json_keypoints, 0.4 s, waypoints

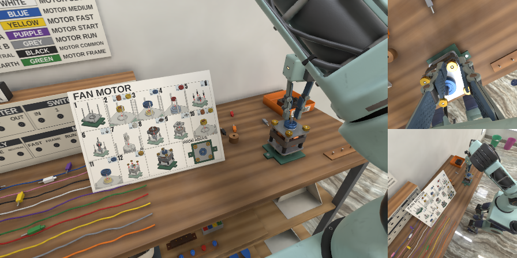R 441 -225 132, 0 0 -100, -28 -96 0, 26. Base. Camera 16 244 489, 77 -24 -59, -33 -94 -6
{"arm": {"points": [440.1, -224.0, 251.6, 446.9, -202.5, 131.6, 434.2, -246.6, 131.7]}, "base": [0.0, 0.0, 0.000]}

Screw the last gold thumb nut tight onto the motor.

{"arm": {"points": [439.9, -222.5, 266.8, 436.3, -201.0, 146.6, 443.7, -246.3, 147.1]}}
